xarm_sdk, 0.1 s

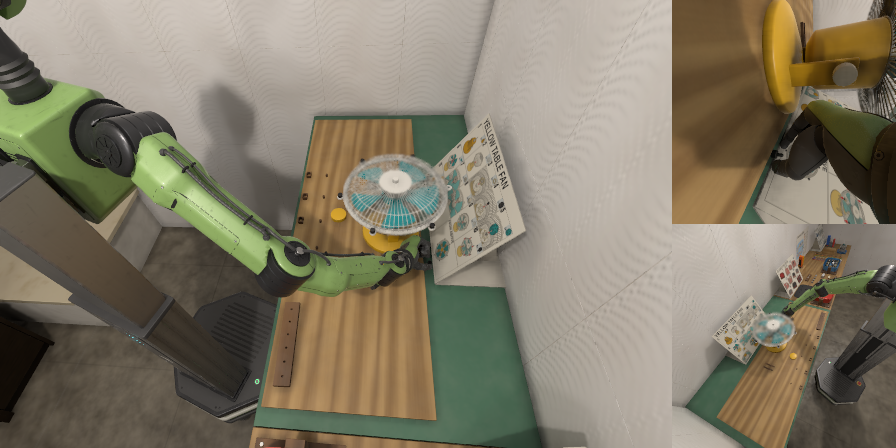R 338 -689 22, 30 -67 -68, 91 41 0, 11, tips 15 28 124, 15 65 125, 7 44 74, -10 41 66. Base. Camera -219 -711 887, 53 29 -79, 40 -91 -7
arm.set_servo_cartesian([338.2, -689.0, 21.6, -179.9, 47.0, 114.4])
arm.set_gripper_position(97)
arm.move_thumb(15.2, 28.4, 124.5)
arm.move_index(15.0, 64.9, 125.3)
arm.move_middle(6.5, 43.7, 74.4)
arm.move_ring(-9.7, 40.6, 66.2)
base.move(0.0, 0.0, 0.0)

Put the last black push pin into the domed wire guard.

arm.set_servo_cartesian([339.4, -691.3, 19.4, -180.3, 47.3, 113.4])
arm.set_gripper_position(101)
arm.move_thumb(15.1, 28.0, 124.8)
arm.move_index(14.9, 65.5, 125.9)
arm.move_middle(6.6, 43.6, 73.5)
arm.move_ring(-9.7, 40.6, 66.3)
